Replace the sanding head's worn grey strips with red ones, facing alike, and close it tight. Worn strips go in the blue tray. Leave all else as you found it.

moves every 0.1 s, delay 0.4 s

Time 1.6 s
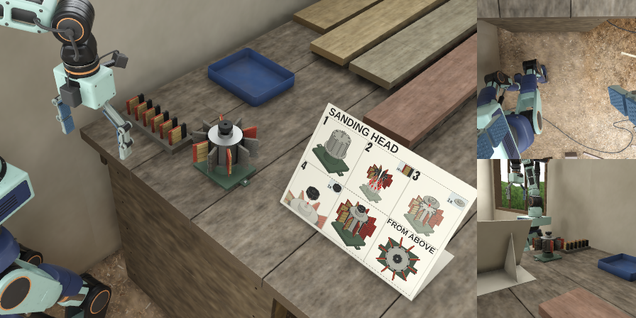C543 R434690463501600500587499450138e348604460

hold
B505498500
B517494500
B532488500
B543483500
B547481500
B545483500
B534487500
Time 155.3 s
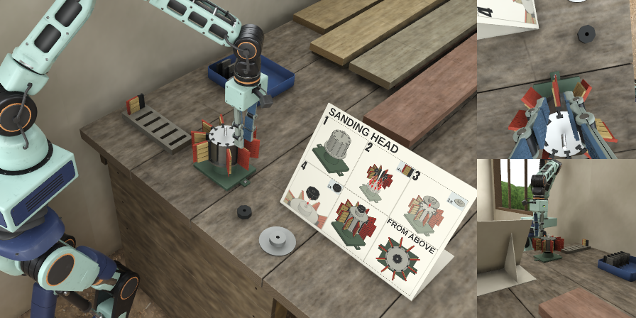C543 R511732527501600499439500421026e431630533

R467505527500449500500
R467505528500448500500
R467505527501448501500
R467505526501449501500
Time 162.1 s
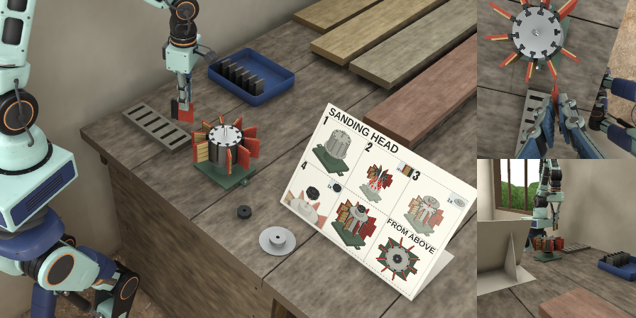C543 R473720542500600500465500407008e400608519

R520496478499552500500
R519498478499551500500
R518504479499546500500
R515511482499539499500
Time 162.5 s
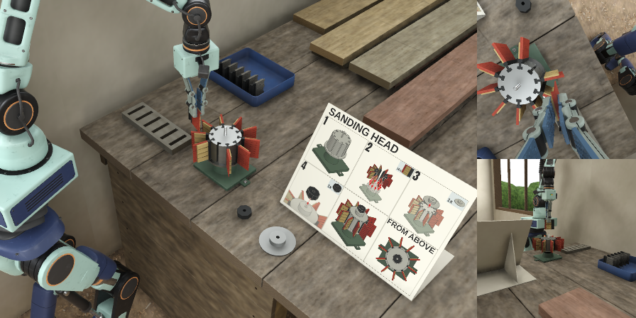C543 R482718532500600500409500458008e404610521

R509516489499525499500
R504516496500511500500
R501510499500503500500
hold
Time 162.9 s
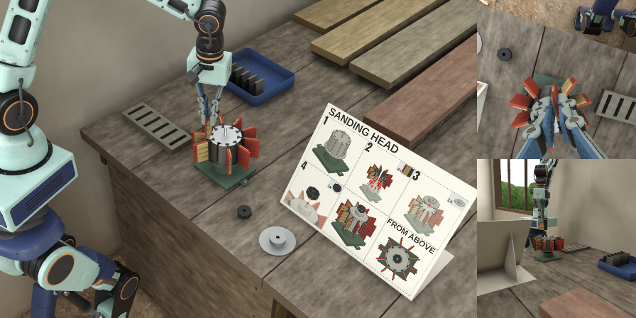C543 R489718523500600500404500528008e409613526

hold
hold
R500505501499501500500
R500510501499501501500
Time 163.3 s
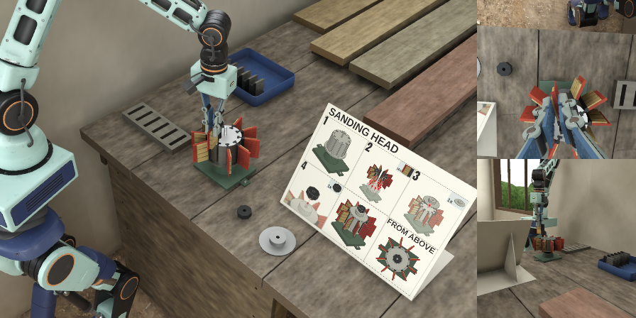C543 R491723521500600500410500544008e413616529

R500511501
R500510500
R499508500
R500506500
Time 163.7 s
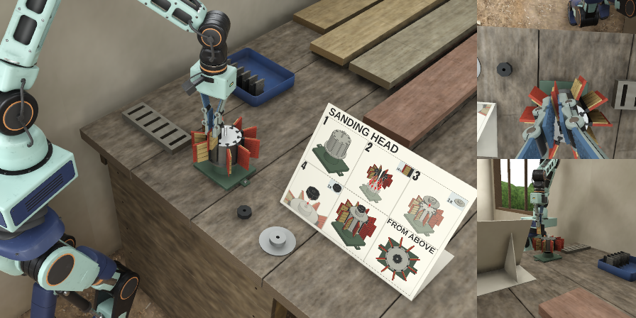C543 R491725522500600499410501545008e413616529

R500503500
R500501500
hold
hold
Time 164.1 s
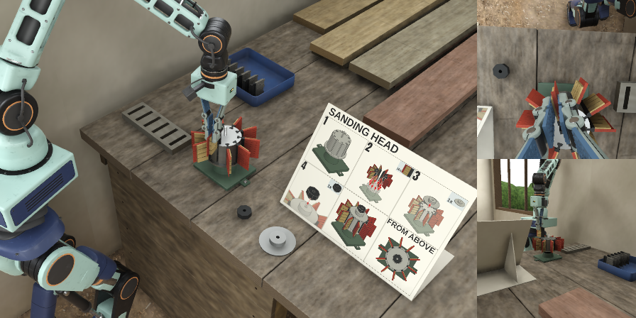C543 R491729522499600499410500545008e415618531

R500507500
R500514500
R500521500
R500524500
R499524499
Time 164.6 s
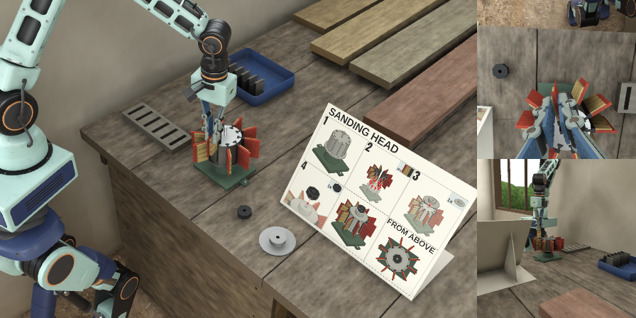C543 R491729522499600499410500544008e416618531

R500520500
R500514500
R500509500500500500514
hold
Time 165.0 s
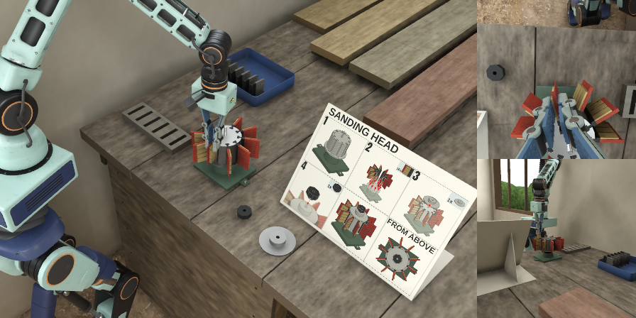C543 R491737522499600499410500544008e419621533

hold
hold
hold
hold
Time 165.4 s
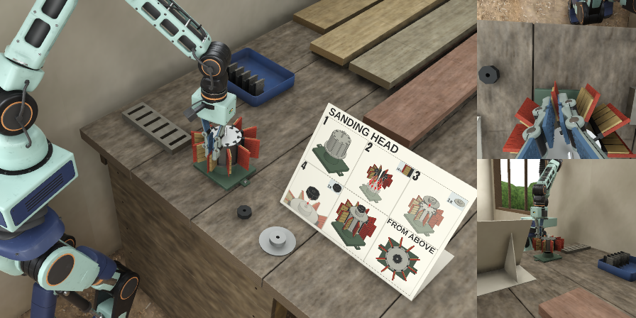C543 R491744522500600499410500544008e422624534

hold
R500496500
R500491500
R500483500
R502477498500500500538
R509475490
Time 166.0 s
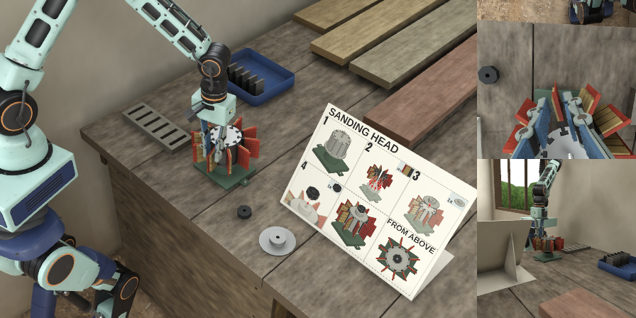C543 R491744522500600499410500544022e422624534

R519479480
R529493468
R535508459501500500500
R538517456
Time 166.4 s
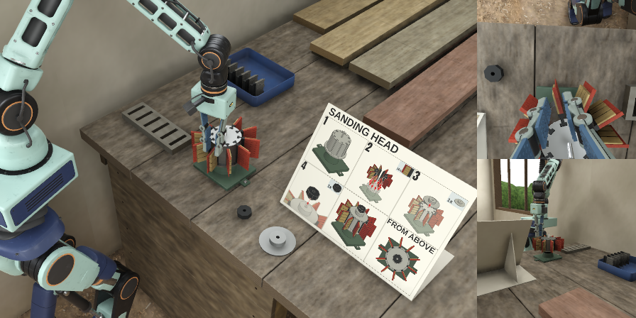C543 R491737521500600499410500544022e419621532

R538520456
R538521456501500499500
R538521455
R538521456
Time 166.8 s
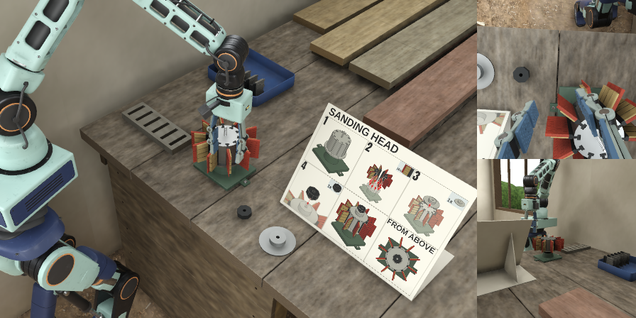C543 R503734509499600499410500544060e428625528

R537522458501500498500
R533527463
R526531469
R515528482
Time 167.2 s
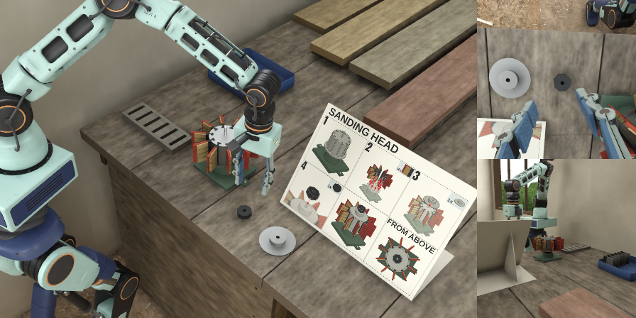C543 R519742490499600500410499544060e446638518

R506521494
R502509501
R500503501
hold
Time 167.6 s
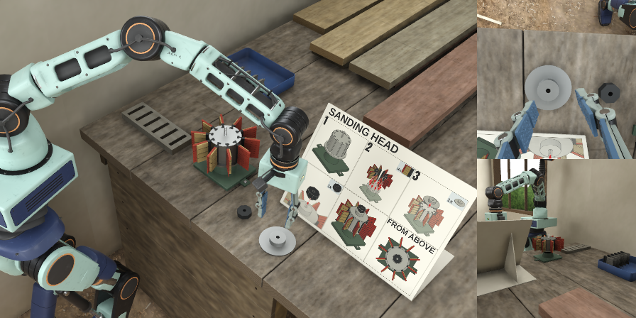C543 R533753474499600500410499544060e458655505

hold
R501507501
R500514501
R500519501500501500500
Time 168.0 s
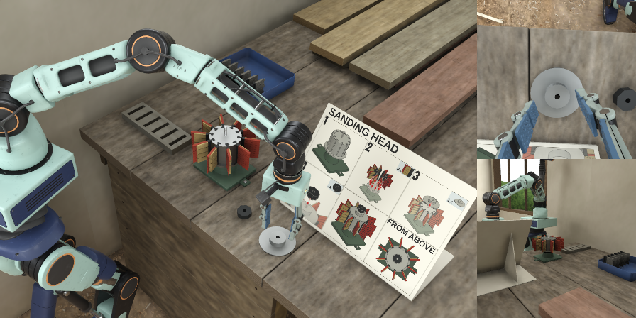C543 R535758472500600500410500544060e460658504

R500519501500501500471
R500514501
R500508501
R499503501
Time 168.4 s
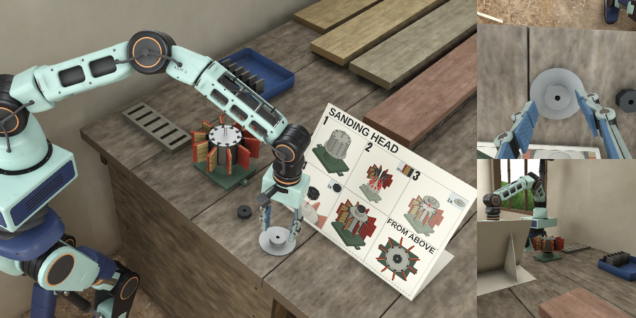C543 R535761472500600500410500544060e460660504

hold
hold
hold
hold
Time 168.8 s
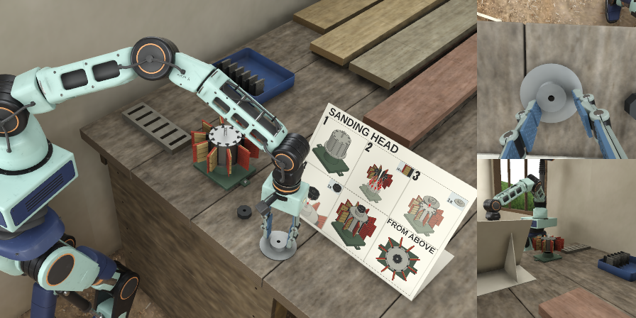C543 R535767472500600500411500545044e462663503

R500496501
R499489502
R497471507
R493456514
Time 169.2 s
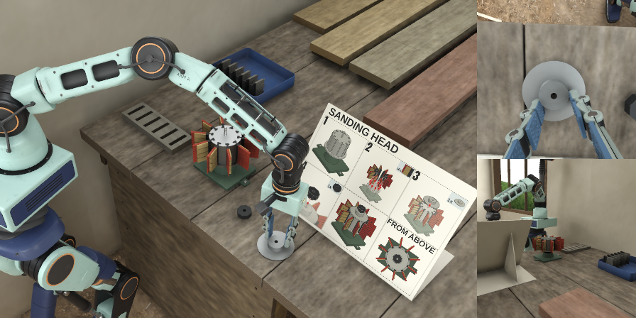C543 R535767472500600500411500545040e461663504

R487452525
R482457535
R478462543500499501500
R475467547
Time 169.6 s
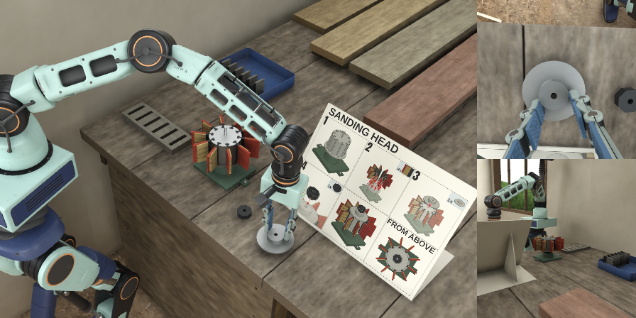C543 R534759474500600500411500545040e460659505

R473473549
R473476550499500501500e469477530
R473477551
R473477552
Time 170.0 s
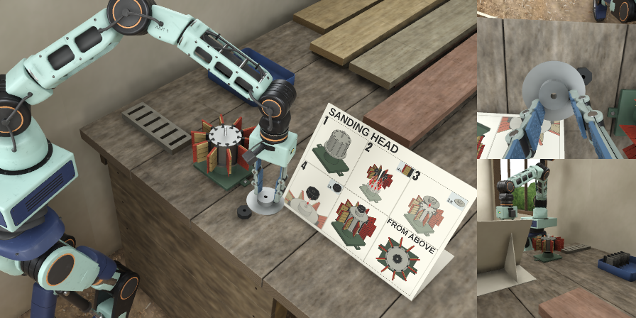C543 R525741490501600501410501544040e450643515

R473477551
R473479550
R475484548
R478492541
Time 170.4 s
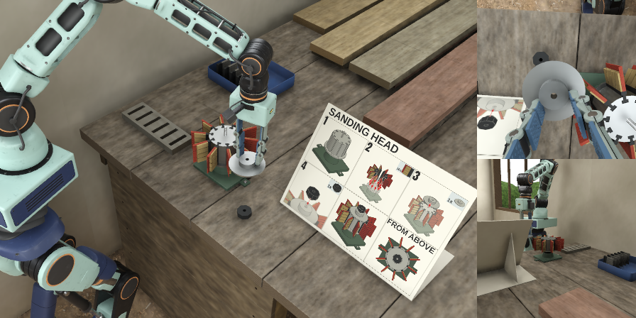C543 R514731512501600500411501545040e435631527

R485503527500500502500
R493510512
R499509503
hold
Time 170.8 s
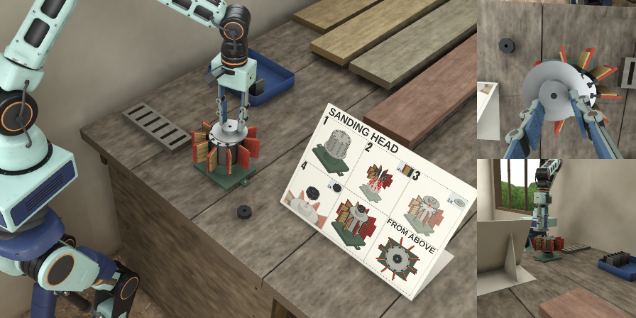C543 R502723533501600500411501545040e421624534

hold
hold
R502501504
R503503508
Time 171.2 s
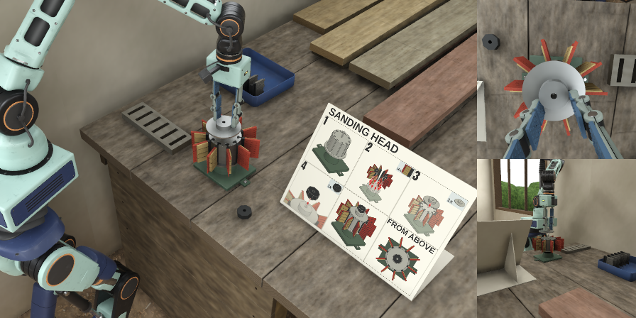C543 R500726538499600500411499545040e419624537

R503506508
R502507506
R501507503
R501506501
R500503499
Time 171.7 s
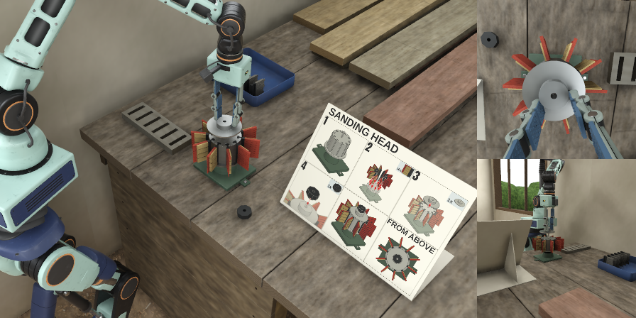C543 R500727540499600500411499545040e420625538

hold
hold
hold
R500507500
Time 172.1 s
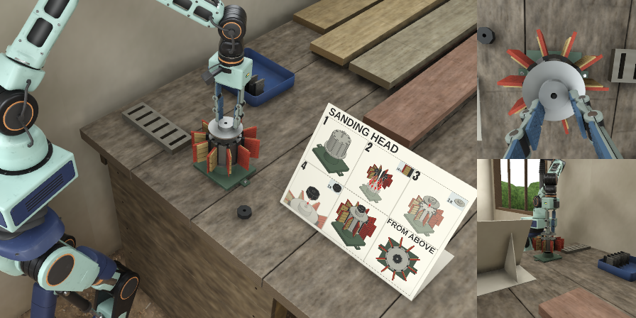C543 R501730541500600500411500545040e421626539

R500514500
R500515500
R500512500500500500516
hold
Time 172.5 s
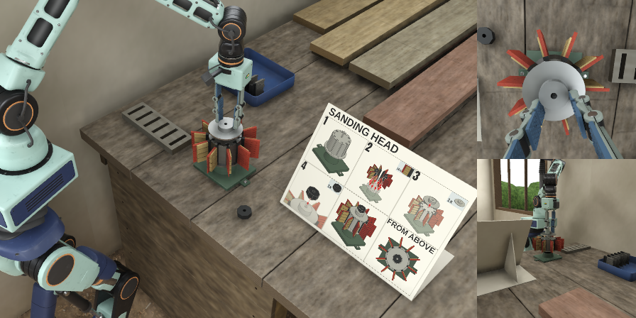C543 R501730541500600500411500545040e421626539

hold
hold
hold
hold
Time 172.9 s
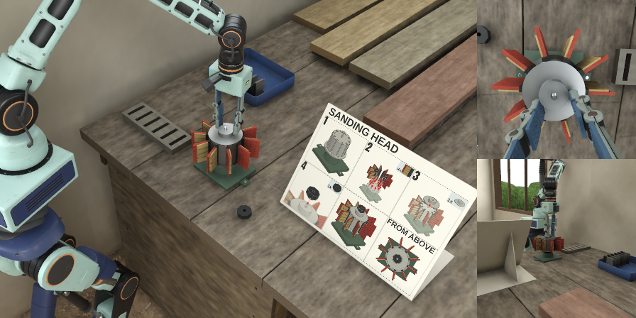C543 R501736541500600500411499545040e423628540

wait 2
R500487500
R500474499500498500497
R502468493500491499500
R505470485500480500497
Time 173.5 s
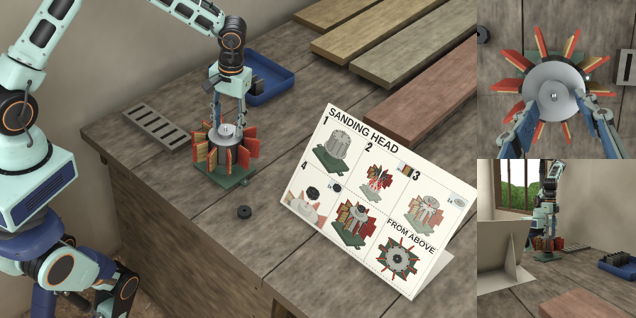C543 R501736541500600500411499545056e423628540

R507483474501467500500
R509499466501456500500
R510511462501451500500
R510517462501450499500
